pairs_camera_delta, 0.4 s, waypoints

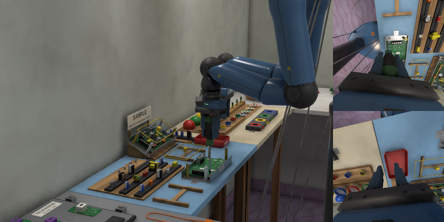R 243 16 2090, 1 97 25, -42 23 -88, 32. L 148 77 1680, 1 97 25, -78 -15 61, 31. Base. Camera 650, -1 -97 -24

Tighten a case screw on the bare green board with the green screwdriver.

R: position x=+0 y=+0 z=+0 | L: position x=-2 y=+0 z=-2 rotation rx=-0.5 ry=-48.8 rz=-12.7 grip=-31 | base forward=+0 left=+0 turn_left=+0.0
